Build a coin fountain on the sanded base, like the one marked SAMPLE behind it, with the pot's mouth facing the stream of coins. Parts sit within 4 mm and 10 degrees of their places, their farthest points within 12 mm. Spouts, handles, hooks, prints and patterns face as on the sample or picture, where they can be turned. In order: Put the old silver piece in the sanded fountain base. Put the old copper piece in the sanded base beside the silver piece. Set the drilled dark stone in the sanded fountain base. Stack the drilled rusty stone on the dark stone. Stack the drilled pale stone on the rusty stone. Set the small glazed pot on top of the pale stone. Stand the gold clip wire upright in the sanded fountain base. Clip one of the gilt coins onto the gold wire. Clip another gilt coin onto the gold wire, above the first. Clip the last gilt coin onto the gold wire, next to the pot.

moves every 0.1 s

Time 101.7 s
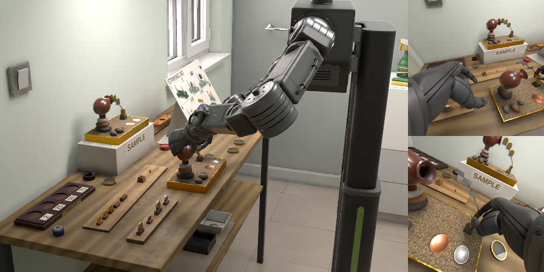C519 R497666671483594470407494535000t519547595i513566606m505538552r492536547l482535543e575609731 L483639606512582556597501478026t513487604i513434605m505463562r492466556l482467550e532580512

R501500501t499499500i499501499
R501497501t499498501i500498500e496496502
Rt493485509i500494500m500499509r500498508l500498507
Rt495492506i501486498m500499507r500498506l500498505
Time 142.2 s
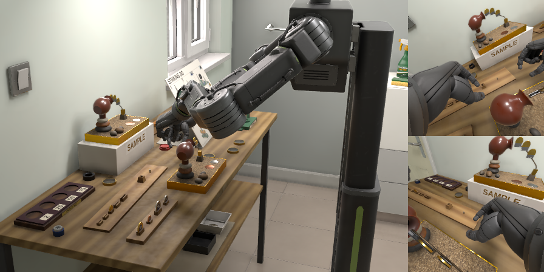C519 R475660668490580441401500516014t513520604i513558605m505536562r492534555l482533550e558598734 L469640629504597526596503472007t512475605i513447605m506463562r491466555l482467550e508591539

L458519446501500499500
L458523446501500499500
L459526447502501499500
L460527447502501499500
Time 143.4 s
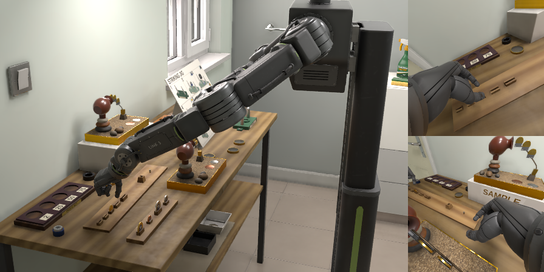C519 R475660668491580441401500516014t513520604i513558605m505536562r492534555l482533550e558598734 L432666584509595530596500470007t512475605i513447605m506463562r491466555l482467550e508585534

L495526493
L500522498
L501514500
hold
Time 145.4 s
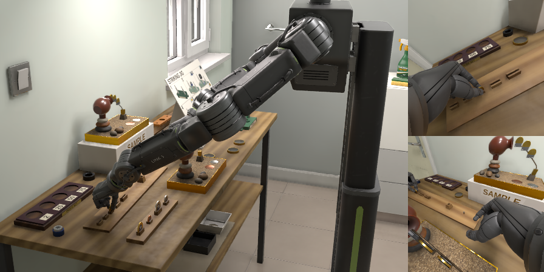C519 R475660668491580441401500516014t513520604i513558605m505536562r492534555l482533550e558598734 L431673583509595530596500471000t513466605i514454606m506463562r491466555l482467550e508592540

Lt501492497i501508497m500500498r500500498l501500499
Lt501489495i501509496m500500497l501500498
Li501508496r500500497
Li501507497m500500497l501500498
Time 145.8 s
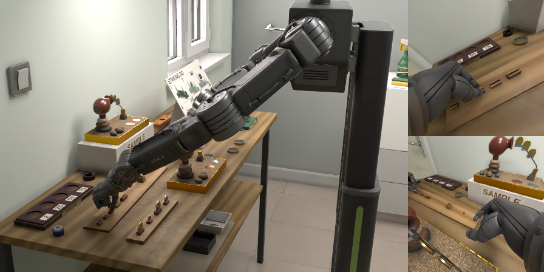C519 R475660668491580441401500516014t513520604i513558605m505536562r492534555l482533550e558598734 L431674583509595530596500471000t513467605i514458605m506463559r491466553l482467548e508592540

Lr500500498l501500498
Li501506497m500500497r500500498
Li501506497r500500498l500500498
L501497500
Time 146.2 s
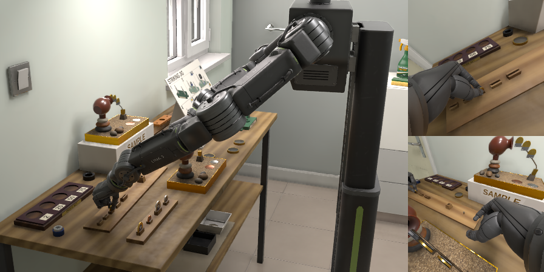C519 R475660668491580441401500516014t513520604i513558605m505536562r492534555l482533550e558598734 L431674583509595530596500471000t513467605i514458605m506463556r492467551l482467546e508592540

L501495499i501506497m500500498r500500498l500500498
L501492498
L501489498
L502483501i501506497m500499498r500499498l500499499
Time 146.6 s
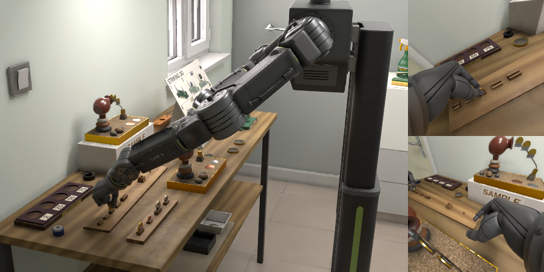C519 R475660668491580441401500516014t513520604i513558605m505536562r492534555l482533550e558598734 L431671582509595530596501471000t512467605i514458605m506463554r492467549l482467544e508591539

L506474508
L514469520
L522469534
L529473546501499500500
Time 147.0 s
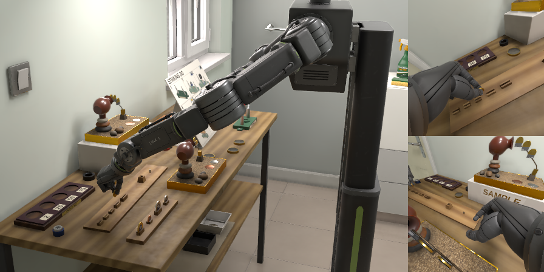C519 R475660668491580441401500516014t513520604i513558605m505536562r492534555l482533550e558598734 L435662589509595529595501470000t512467605i514458605m506462553r492466548l482466544e508584534

L531475554
L532476556502499501500
L531475555
L531476554502499502500e500510507
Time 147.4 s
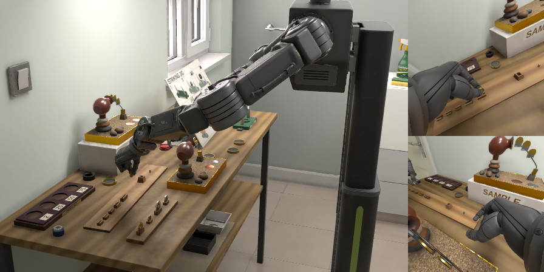C519 R475660668491580441401500516014t513520604i513558605m505536562r492534555l482533550e558598734 L445655607508595531596502471000t512467605i514458605m506462553r492466548l482466544e509584532

L531476555t503488496i501505497r500499499l500499499e496510512
L532477555e494511516
L534478554501499501500e494512518
L537480552
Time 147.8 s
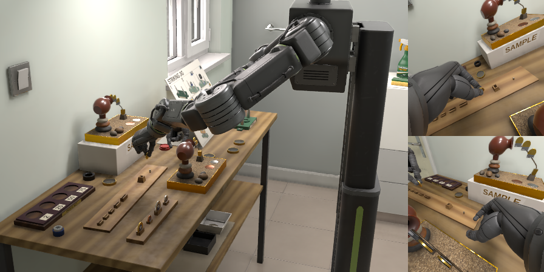C519 R475660668491580441401500516014t513520604i513558605m505536562r492534555l482533550e558598734 L456647624506595532596503472000t513467605i514458605m506462553r492465547l482465543e508587536

L541482549501499501500
L545484546
L549487543502499501500
L551489540e499518524
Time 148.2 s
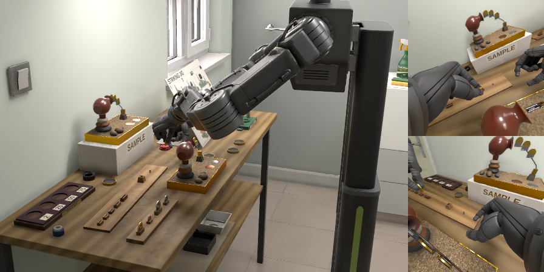C519 R475660668491580441401500516014t513520604i513558605m505536562r492534555l482533550e558598734 L470642639505594533596505474000t513467605i514458605m506462553r492465547l482465543e507592543

L551491537e499518525
L547493532e499516524
R501500499 L540497526501500500500e501516521
L530502517
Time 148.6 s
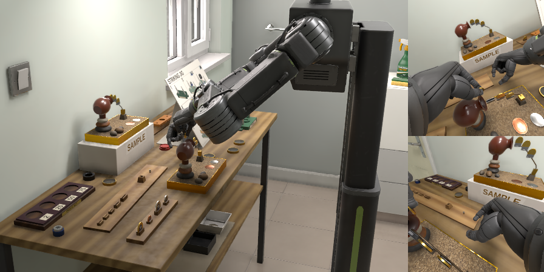C519 R475660668491580440401500516014t513520604i513558605m505536562r492534555l482533550e558598734 L485640649504594534596505474000t513467605i514458605m506462553r492465547l482465543e507598551

L519508509
L511509503
L505507500
hold
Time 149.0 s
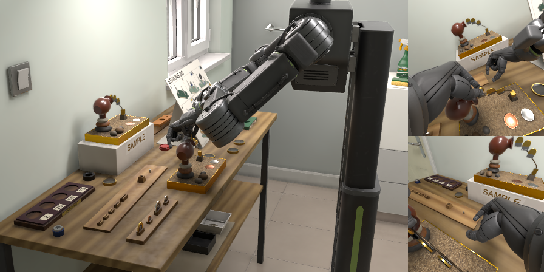C519 R475660668491580440401500516014t513520604i513558605m505536562r492534555l482533550e558599734 L489643651504594535596505474000t513467605i514458605m506462553r492465547l482465543e508601553

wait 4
L501500499
L500500498
hold
hold
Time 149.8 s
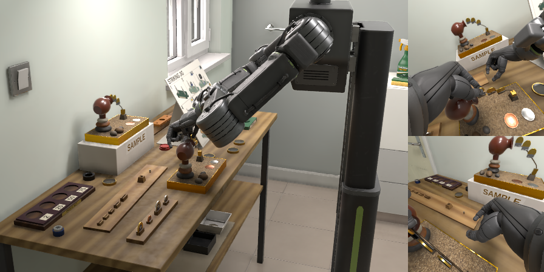C519 R475660668491580440401500516014t513520604i513558605m505536562r492534555l482533550e558599734 L489643651504594535596505474000t513467605i514458605m506462553r492465547l482465543e508601553

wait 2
L502500499
L503500498
L503501498
L502502498
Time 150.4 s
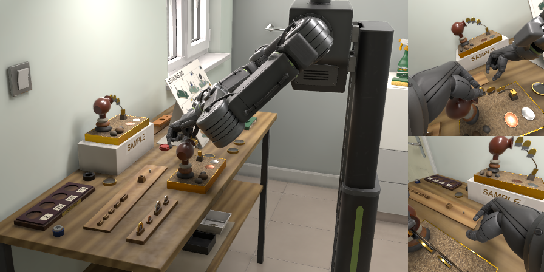C519 R475660668491580440401500516014t513520604i513558605m505536562r492534555l482533550e558599734 L489643650504594535596505474000t513467605i514458605m506462553r492465547l482465543e509601552

L501503499
L501504499
L501504499
L501504499
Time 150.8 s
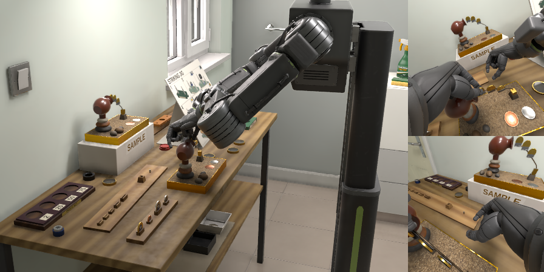C519 R475660668491580440401500516014t513520604i513558605m505536562r492534555l482533550e558599734 L489645650504594535596505474000t513467605i514457605m506462553r492465547l482465543e509602552

hold
hold
hold
L501501500t503485494i501507497r500499500
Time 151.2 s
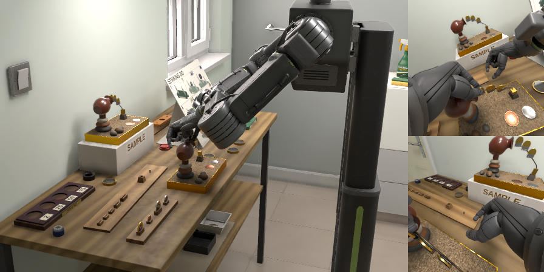C519 R475660668491580441401500516014t513520604i513558605m505536562r492534555l482533550e558599734 L489645650504594535596505474000t513467605i514457605m506462553r492465547l482465543e509602552

L501502501t504481492i502511495
L501502501i502512494
L501502501t504481492
hold
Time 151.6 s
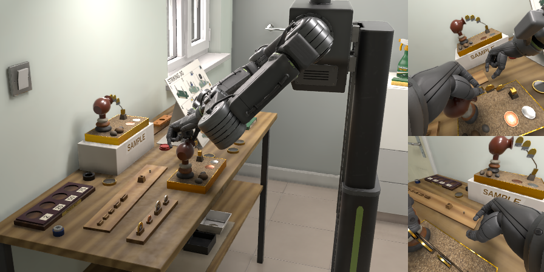C519 R475660668491580441401500516014t513520604i513558605m505536562r492534555l482533550e558599734 L489646650504594535596505474000t513464604i514456606m506462553r492464547l482465543e510602552

Lt503484493i503515493
hold
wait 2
L502501499
L502500500
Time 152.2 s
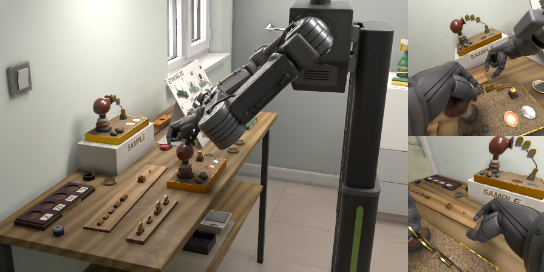C519 R475660668491580440401500516014t513520604i513558605m505536562r492534555l482533550e558599734 L489646651504594535596505474000t513464604i514455606m506462553r492464547l482465543e510603553

L503499500
L502498501
L502497502
hold
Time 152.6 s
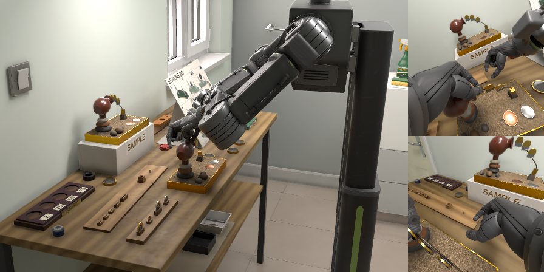C519 R475660668491580440401500516014t513520604i513558605m505536562r492534555l482533550e558599734 L489646651504594535596505474000t513464604i514455606m506462553r492464547l482465543e510603553

L502498501
hold
hold
L502499500501500503500
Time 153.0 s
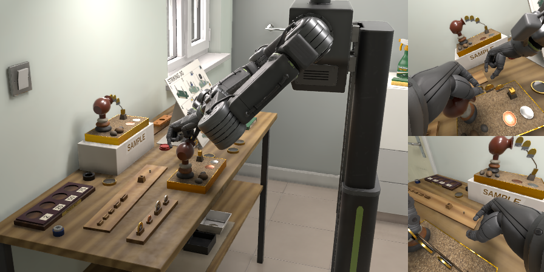C519 R475660668491580440401500516014t513520604i513558605m505536562r492534555l482533550e558599734 L490646651504594535596505474000t513463604i514455606m506462553r492464547l482465543e510603553

L502499499501500505500
L502500499502500506500
L502500499502500506500
hold
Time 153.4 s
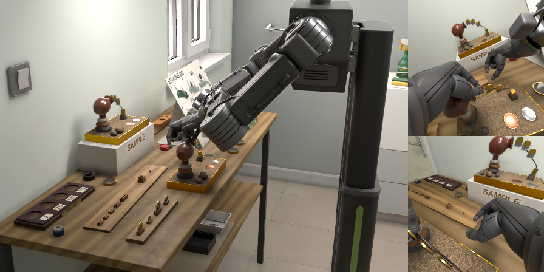C519 R475660668491580440401500516014t513520604i513558605m505536562r492534555l482533550e558599734 L490646651499593536596511474000t513463604i514455606m506462553r492464547l482465543e511604552

hold
hold
Lt502486494i503517493
hold
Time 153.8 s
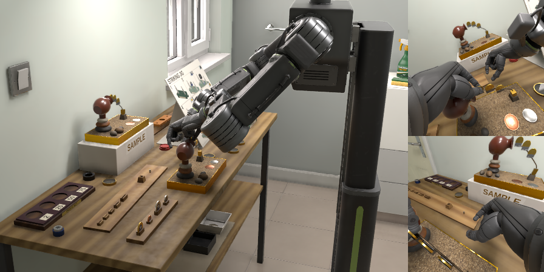C519 R475660668491580440401500516014t513520604i513558605m505536562r492534555l482533550e558599734 L490646651497593537596513474000t513464604i514455606m506462553r492464547l482465543e511604552

hold
Lt501493498i501509497
Lt501500500i500499500
Lt500501500
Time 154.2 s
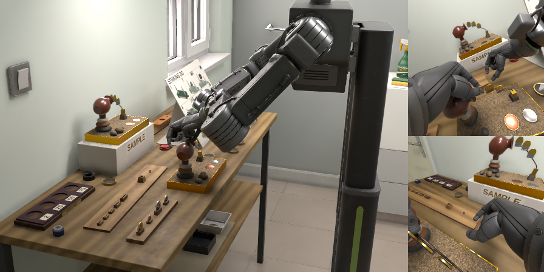C519 R475660668491580440401500516014t513520604i513558605m505536562r492534555l482533550e558599734 L490646651497593537596513474000t513465604i514454606m506462553r492464547l482465543e511604552

Lt500501500i500498500
Lt500502499i500498499
Lt501502500i500497500
Lt500509500i499492500m500501503r500500502l500501503
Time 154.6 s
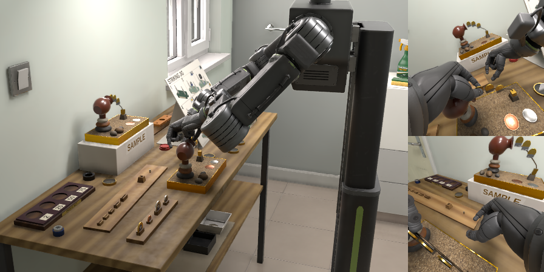C519 R475660668491580440401500516014t513520604i513558605m505536562r492534555l482533550e558599734 L490646651497593537596513474000t513467604i514452605m506462553r492464547l482465543e511604552

Lt500512501i499490500r500501503
Lm500501506r500502506l501502505
Li500496500m500500504l500500503
Li500499500m500500503r500500503l500500503
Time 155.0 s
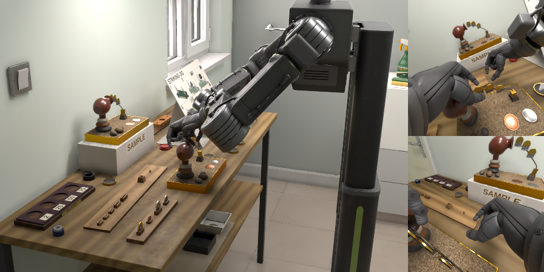C519 R475660668491580440401500516014t513520604i513558605m505536562r492534555l482533550e558599734 L490646651497593537596513474012t513478605i513442605m506463558r492466552l482467547e511604552

Lm500500502r500500502
hold
Lm499500502r500500502l501501502
L501495499
L501488499m500500502e495494500
L503481497502499500500e495492496
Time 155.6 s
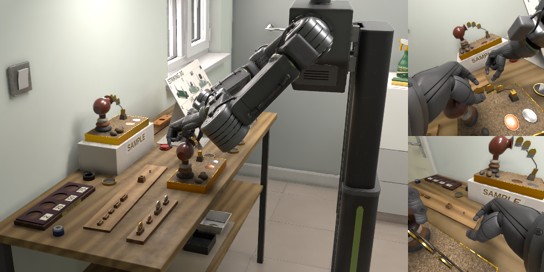C519 R475660668491580440401500516014t513520604i513558605m505536562r492534555l482533550e558599734 L490644651497593537596513474013t513479605i513442605m505464561r492466555l482467550e511604552

L506477493505497499500m500500501
L512480486509494496500
L517486478513491494500
L522492473516489492500
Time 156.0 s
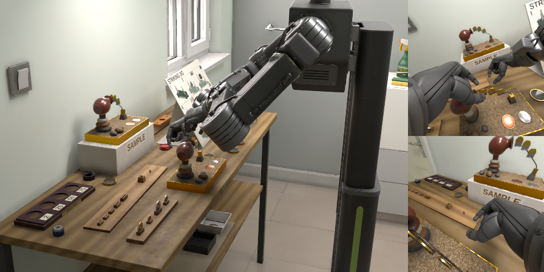C519 R475660668491580440401500516014t513520604i513558605m505536562r492534555l482533550e558598734 L492638648498590544597511481013t513479605i513442605m505464562r492466555l482467550e512602547

L524495471518488492500
L523496472517488492500
L520497475516489493500
L516498480513491494500
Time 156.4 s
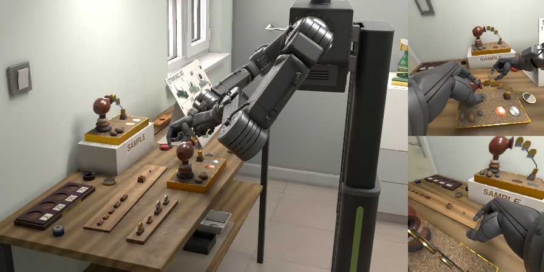C519 R475660668491580440401500516014t513520604i513558605m505536562r492534555l482533550e558598734 L499636639499580560600504495013t513479605i513442605m505464562r492466555l482467550e522604535

L512499486509494496500
L508499491506496497500
L504499496503498499500
hold
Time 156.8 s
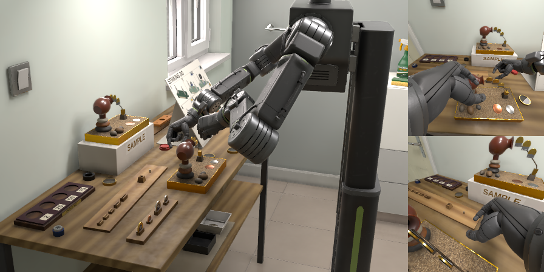C519 R475660668491580441401500516014t513520604i513558605m505536562r492534555l482533550e558598734 L502636635499574567600500502013t513479605i513442605m505464562r492466555l482467550e527603530

hold
R501499500
hold
R501498501t500497500i500504500 L500498500t500502500i500498500e495497501
R499493504t500491500i500509500 L495493504t500508500i500493500
R497485509t500488500i500512500 L488485508t500513500i500488500
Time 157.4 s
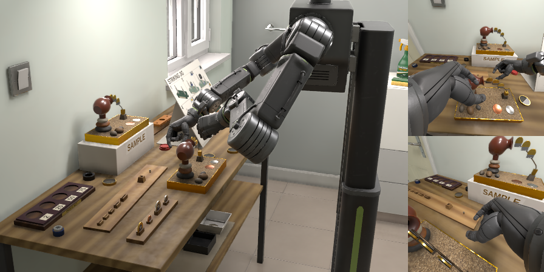C519 R475659668491580441401500516019t513517605i513562605m505536562r492534555l482533550e558598734 L502635636499574567600500502017t513481605i513440606m505464562r492466555l482467550e526603531

R499475518 L477475515
R503467527 L469467520
R509463535i499501500 L467465522
R514462537 L470466521e471490523
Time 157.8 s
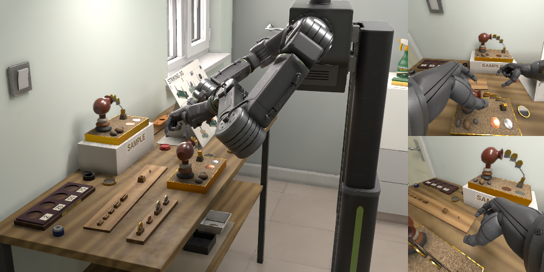C519 R475650676490580441401500516032t513508604i513571605m505536562r492534555l482533550e560590740 L493626641499574567600500502032t513492605i513430605m505464562r492466555l482467550e518601537

R515466534 L478473516e477490518
R514471528 L485481511
R511479520 L492489505
R508485514
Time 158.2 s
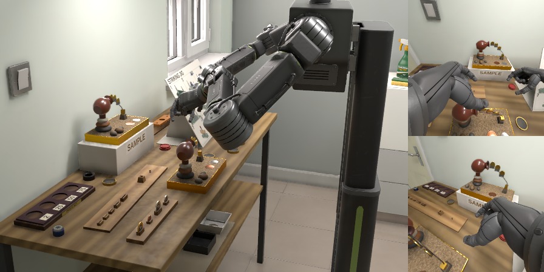C519 R480640686490580441401500517033t513508604i512570605m505536562r492534555l482533550e566580747 L487619646499574567600500501033t513492605i513430605m505464562r492466555l482467550e512599542

hold
R502496503
hold
hold
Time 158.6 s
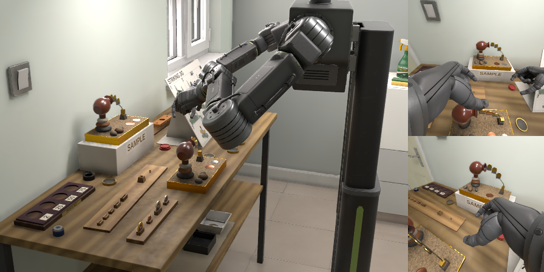C519 R481638688490580440401500516033t513508604i512570605m505536562r492534555l482533550e567578749 L486619646499574567600500502033t513492605i513430605m505464562r492466555l482467550e512598542

hold
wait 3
R502499498
hold
hold
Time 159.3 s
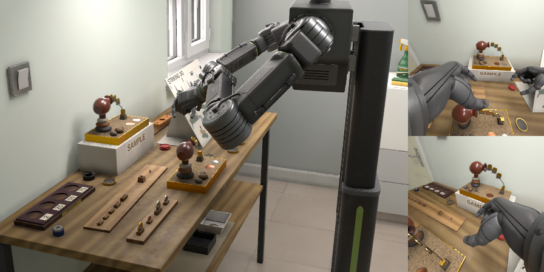C519 R481638688491580440401500516033t513508604i512570605m505536562r492534555l482533550e567578749 L486619646499574567600500502033t513492605i513430605m505464562r492466555l482467550e512598542

hold
hold
hold
hold
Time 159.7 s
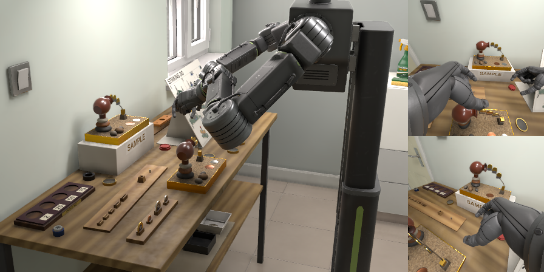C519 R481638688491580440401500516033t513508604i512570605m505536562r492534555l482533550e568578749 L486619646499574567600500502033t513492605i513430605m505464562r492466555l482467550e512598542

hold
hold
hold
hold
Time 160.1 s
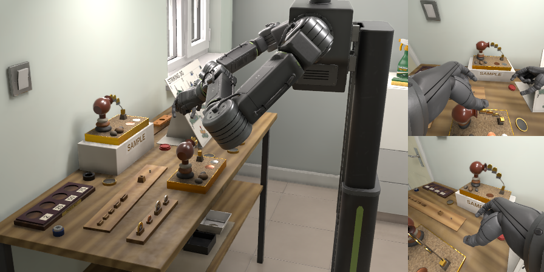C519 R481638688491580440401500516033t513508604i512570605m505536562r492534555l482533550e568578749 L486619646499574567600500502033t513492605i513430605m505464562r492466555l482467550e512598542

done
